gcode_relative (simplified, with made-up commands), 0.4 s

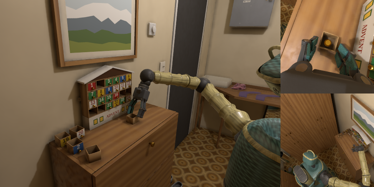R 680 -212 47, 13 48 -87, 96 -28 -1, 64. Camera 368 634 468, 30 -90 -32, -94 -33 3

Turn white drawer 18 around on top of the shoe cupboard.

G91 G1 X0.8 Y2.9 Z-5.9
